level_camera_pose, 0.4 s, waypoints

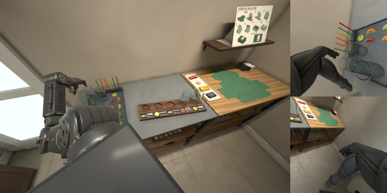R 508 276 -160, 0 100 0, 76 0 64, 81, tips 13 -10 103, 18 89 104, 3 90 105, -11 90 102, -24 88 86. L -465 480 502, -32 94 13, -38 0 -93, 81, tips 13 10 103, 20 -88 105, 5 -90 105, -8 -34 55, -18 -33 50. Base. Head 50 48. Camera 1586, 0 74 67, 100 0 0
R627569210500600500576500564081t500500500i500500500m500500500r500500500l500500500 L384620376468594513462500407081t500500500i500500500m500500500r500500500l500500500 B500500500 E500500

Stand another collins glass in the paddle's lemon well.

L382642376t500499501i500501500m500501500
